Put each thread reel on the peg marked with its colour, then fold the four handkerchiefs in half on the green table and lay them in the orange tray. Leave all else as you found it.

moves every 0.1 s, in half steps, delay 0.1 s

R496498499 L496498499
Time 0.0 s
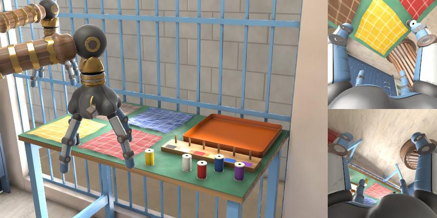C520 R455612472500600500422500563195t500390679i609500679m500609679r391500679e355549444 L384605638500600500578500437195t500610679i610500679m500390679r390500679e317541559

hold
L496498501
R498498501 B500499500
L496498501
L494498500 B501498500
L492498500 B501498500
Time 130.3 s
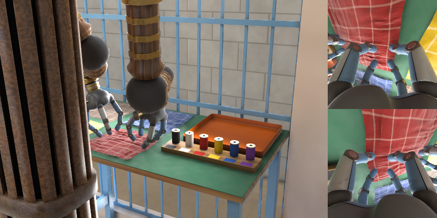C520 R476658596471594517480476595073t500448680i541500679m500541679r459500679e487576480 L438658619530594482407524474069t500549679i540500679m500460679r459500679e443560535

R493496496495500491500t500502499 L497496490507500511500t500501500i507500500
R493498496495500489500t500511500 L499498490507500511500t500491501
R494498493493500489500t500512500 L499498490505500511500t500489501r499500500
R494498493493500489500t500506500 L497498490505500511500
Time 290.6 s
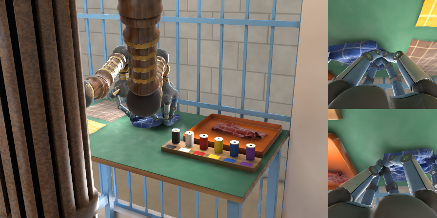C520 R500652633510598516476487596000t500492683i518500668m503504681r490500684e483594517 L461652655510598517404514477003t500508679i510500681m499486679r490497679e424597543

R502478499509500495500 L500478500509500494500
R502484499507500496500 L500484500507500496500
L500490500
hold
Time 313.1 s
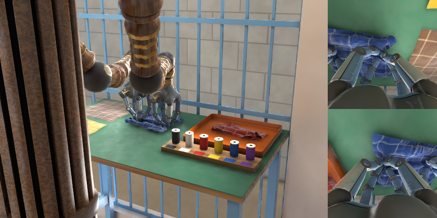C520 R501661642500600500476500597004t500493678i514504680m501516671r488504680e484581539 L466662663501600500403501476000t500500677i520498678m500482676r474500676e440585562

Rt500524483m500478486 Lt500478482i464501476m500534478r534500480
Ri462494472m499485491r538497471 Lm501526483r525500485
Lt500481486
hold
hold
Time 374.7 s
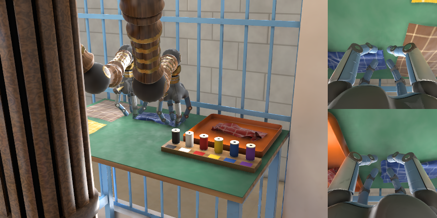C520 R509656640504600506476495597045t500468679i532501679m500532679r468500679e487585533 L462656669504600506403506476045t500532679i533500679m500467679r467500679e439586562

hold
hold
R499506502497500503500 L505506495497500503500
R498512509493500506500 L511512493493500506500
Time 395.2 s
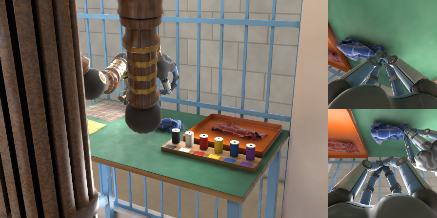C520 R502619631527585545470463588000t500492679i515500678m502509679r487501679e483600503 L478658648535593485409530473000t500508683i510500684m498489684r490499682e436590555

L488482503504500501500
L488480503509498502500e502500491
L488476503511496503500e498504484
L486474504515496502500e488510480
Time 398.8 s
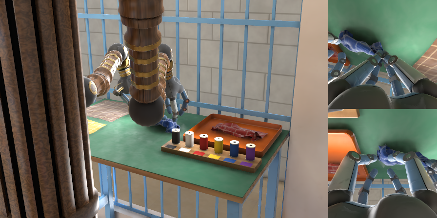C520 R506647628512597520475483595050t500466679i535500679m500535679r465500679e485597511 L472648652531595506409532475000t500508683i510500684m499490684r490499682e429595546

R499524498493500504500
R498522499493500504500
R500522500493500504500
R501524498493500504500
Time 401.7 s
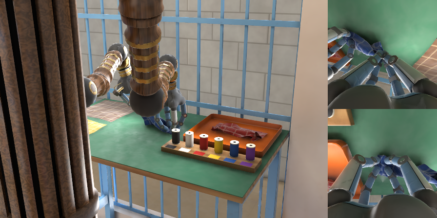C520 R505660627503600506476495597023t500479679i520500680m500521679r479500679e485593520 L472648652531595506409532475000t500508683i510500684m499490684r490499682e429595546

Rt500506499i493500499m500494499r506500499
Rt500506499i493500499m500493499r506500499
Rt500506500i492500499m500493499r506501500
Rt500505500i492500499m500493499r505501500
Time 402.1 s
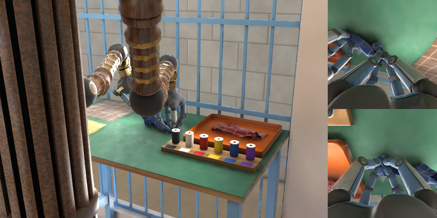C520 R505659627503600506476495597012t500485679i515500681m500517680r485499679e485593520 L472648652531595506409532475000t500508683i510500684m499490684r490499682e429595546

Rt500506499i491500498m500492498r506501499
Rt500507499i496500498m500491498r507500499
Rt500507499m501496498r507501499
Rt500502498i496499497r509501500
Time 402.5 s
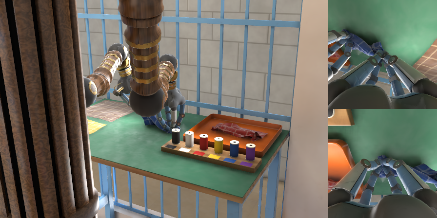C520 R505659627503600507476494597007t500489681i515501682m500515682r488499681e485593520 L472648652531595506409532475000t500508683i510500684m499490684r490499682e429595546

Rt500504498i493499497m500493497r509501500
Rt500513492i479499488m500479489r518501488
Rt500523486i466499478m499466478r531501475
Rt500529480i457499468m499458469r539501465
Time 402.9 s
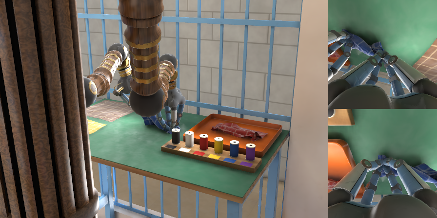C520 R505659627504600507476494597004t500490680i514501681m501514681r490499682e485593520 L472648652531595506409532475000t500508683i510500684m499490684r490499682e429595546

Rr538501468
Rt500527482m500460470
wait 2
R499498498
R499496498503500497500
R500492500505500496500
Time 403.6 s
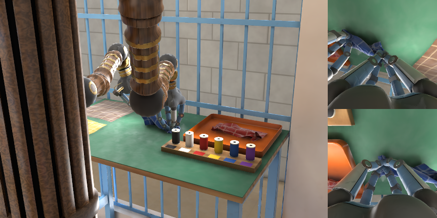C520 R505659627504600507476494597003t500491679i513502681m500513681r490500681e485593519 L472648652531595506409532475000t500508683i510500684m499490684r490499682e429595546

R500486500507500496500
R500480500509500495500 L499496496502500501500
R500478500509500495500 L497494497505498503500
R501474502511500493500 L498490499507498504500
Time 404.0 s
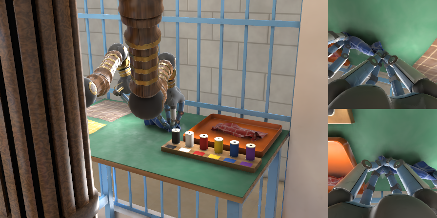C520 R505656628507599512476490596003t500491679i513502681m500513681r490500681e485595516 L472648652531595507408531475000t500508683i510500684m499490684r490499682e428595545

R503472503511500493500 L498490499509500504500
R503470503511500493500 L498490499509500504500
R502470501511500495500 L496490499509498504500
R502476501507500496500 L498490499509498504500
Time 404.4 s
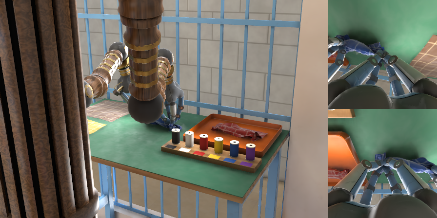C520 R506650629512597520475483595002t500491679i513502681m500513681r490500681e484597512 L471646652528595513408530476000t500508683i510500684m499490684r490500682e425597543

R501482502505500496500i459498469 L498492499
R500490500 L499496498502500501500
hold
L501498498
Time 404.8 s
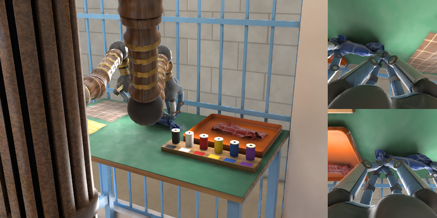C520 R506646630514596523474481595002t500491679i513502681m500513681r490500681e484597511 L471645653526595517407529476000t500508683i510501684m499490684r490500682e424597542

hold
hold
hold
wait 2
R500494500502500499500 L500494500502500499500
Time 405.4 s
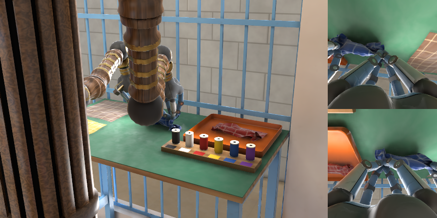C520 R506647630514596523475481595002t500491679i513502681m500513681r490500681e484597511 L471645653526595517407529477000t500508683i510501684m499490684r490500682e424597542

R501488504 L501488502504500501500
R504482507502500499500 L504484505505500503500
R506476509503500497500 L504480507505500503500
R508470512505500496500 L505474509507500504500
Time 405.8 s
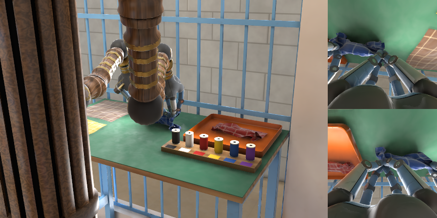C520 R507643632515596525474479594002t500491679i513502681m500513681r490500681e484597512 L471642654525595520407529477000t500508683i510501684m499490684r490500682e425597542

R506466515505500496500 L503470512510500506500
R506464515505500496500 L504468514510498506500e521490502
R508464514505500496500 L506468515509498504500e523490502
R509466516 L509468516509500504500e522490506
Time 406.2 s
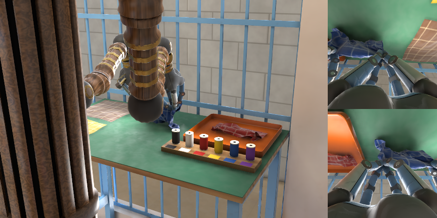C520 R509636636518594529474476594002t500491679i513502681m500513680r490499681e484595515 L472635658521594526406527479000t500508683i510501684m499490684r490500682e428595543

R509468518504500499500 L507470519509500504500e523488510
R510470522504500499500 L508472521507500502500
R510472522 L508474523504500501500
R511472524502500499500 L509474525
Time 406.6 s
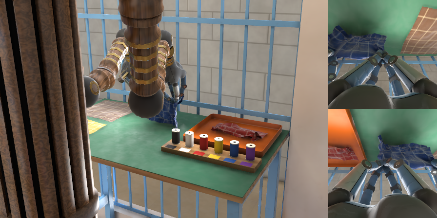C520 R512628642518593531473475593002t500491679i513502681m500513680r490499681e485593520 L474629664519593531405526480000t500508683i510501684m499490684r490500682e433593545

R511476526 L509476526
R511476526501500498500 L510476528502500499500
R511476526 L510476528
R511476526502500499500 L507476527
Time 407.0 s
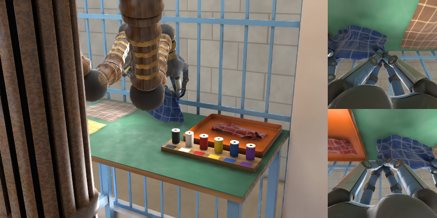C520 R514624647519593531473474593002t500491679i513502681m500513680r490500681e485589526 L476624670519593531405526480000t500508683i510501684m499490684r490500682e439589551

R511476526 L509474526504500499500
R510478522502500499500 L508478523
R509482516 L507482517e526480518
R506486513 L504486514
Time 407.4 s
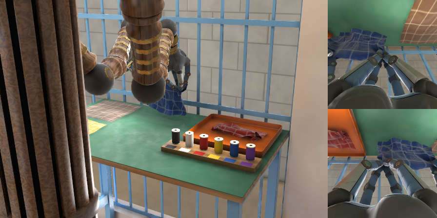C520 R516619653519593532473474593002t500491679i513502681m500513681r490500681e486586532 L479619676520593532406527481000t500508683i510501684m499490684r490500682e444585555

R504490507 L504490507
L501496502
R500496500
hold
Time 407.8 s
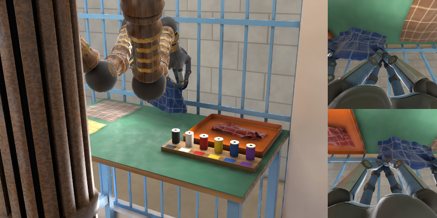C520 R517619654519593532473474593002t500491679i513502681m500513681r490500681e486585533 L479619677520593532406527481000t500508683i510501684m499490684r490500682e446584556

hold
hold
hold
hold
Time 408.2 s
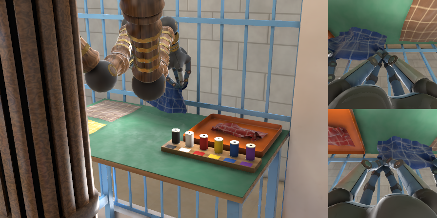C520 R517619654519593532473474593002t500491679i513502681m500513681r490500681e486585533 L479619677520593532406527481000t500508683i510501684m499490684r490500682e446584556

hold
hold
R499498496
R495498491502500499500 L496498493
R492498486504500499500 L490498486501500498500
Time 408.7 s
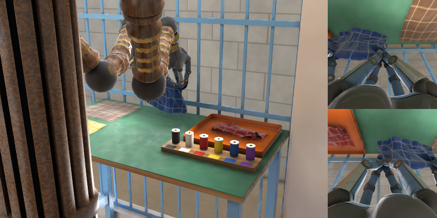C520 R516618654519592533473473592002t500491679i513502681m500513680r490500681e486585533 L479619676520592532406527481000t500508683i510501684m499490684r490500682e445584555

R485500477503500497500 L484498478505500496500
R479500470505500496500 L480498472505500496500
R476500465507500496500 L476500465505500496500
R473502462507500496500 L472502460507500496500
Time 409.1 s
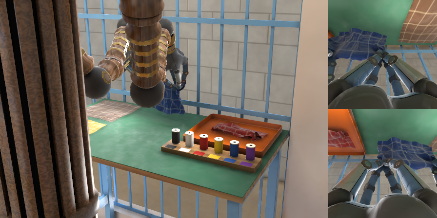C520 R512619648522591536472470591002t500491679i513502681m500513680r490500681e485590525 L475619671522591536406530482000t500508683i510501684m499490684r490500682e438590549

R472502460507500496500 L470502458507500496500
R471500460507500496500 L471502460507500496500e443530466
R471500460507500496500 L469502461507500496500e435530468
R472502460507500496500 L470502458507500494500e418532475
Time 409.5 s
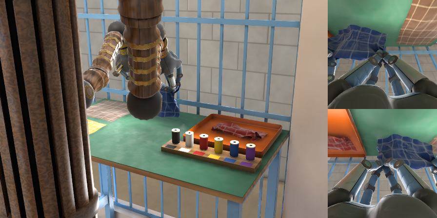C520 R506619640524588541471466589002t500491679i513502681m500513680r490500681e483596514 L468619663525587542407534484000t500508683i510501684m499490684r490500682e423598541

R472502460507500496500 L471502460507500494500
R473500462507500496500 L471504462505500496500
R477500467507500496500 L474504466505500496500
R480502472505500496500 L478500473505502496500
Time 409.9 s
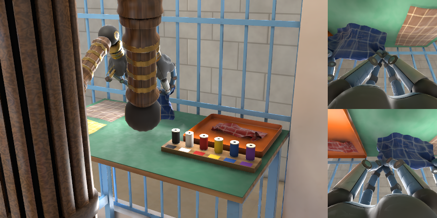C520 R500619632527584546470462587002t500491679i513502681m500513680r490499681e482600503 L462620655527584547409538485000t500508683i510501684m499490684r490500682e396604540

R481502474503500497500 L481500476503502497500
R482504474503502497500 L481504474503500497500
R483508469503502497500 L479510468503500497500e391490526
R481512470504500499500 L479516468
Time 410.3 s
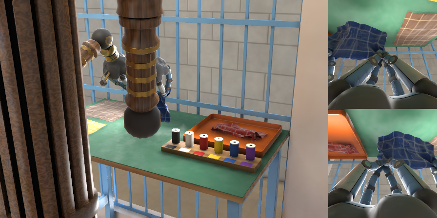C520 R496620627530582548470460587002t500491679i513502681m500513680r490500681e482602496 L458620650529582550409540487000t500508683i510501684m499490684r490500682e369603547

R484518473 L482522474499502498500
R491522484500500500500 L491524482498502499500
R498528494496500501500 L498528492494500502500
R505528503493500504500 L503530503493500504500
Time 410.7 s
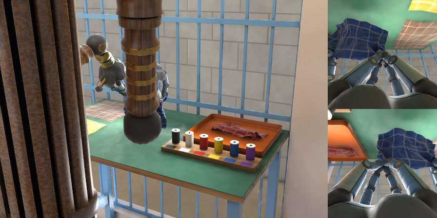C520 R493626623529583548470460587002t500491679i513502681m500513680r490499681e483603491 L456626646529583548409540487000t500508683i510501684m499490684r490500682e360602548

R509526510493500506500 L506528509493500504500
R512526513493500506500 L510524514493500504500
R515524517491500505500 L512522520493500506500
R513520519491500505500 L513522519491500506500
